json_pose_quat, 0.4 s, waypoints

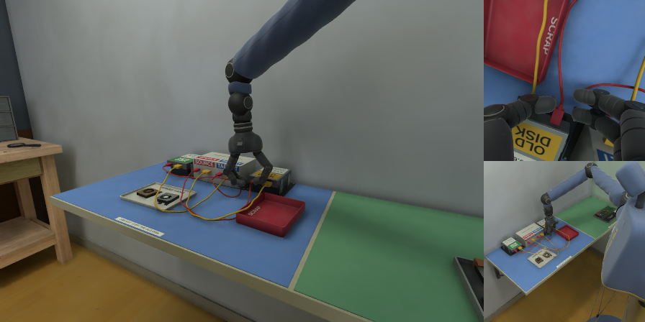R 675 -518 48, -4 -14 -99, 25 96 -14, 23, tips 0 -23 159, 15 22 160, -15 22 160. Base. Camera -88 -477 332, 97 -2 -26, -1 -100 2
{"arm": {"position": [0.675, -0.518, 0.048], "rotation": [0.011, -0.128, -0.989, 0.070], "gripper": 0.023, "thumb": [0.000, -0.023, 0.159], "index": [0.015, 0.022, 0.160], "middle": [-0.015, 0.022, 0.160]}, "base": [0.000, 0.000, 0.000]}

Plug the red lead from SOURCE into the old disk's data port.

{"arm": {"position": [0.655, -0.507, 0.088], "rotation": [0.007, -0.128, -0.989, 0.070], "gripper": 0.041, "thumb": [0.000, -0.032, 0.159], "index": [0.015, 0.031, 0.160], "middle": [-0.015, 0.031, 0.160]}}
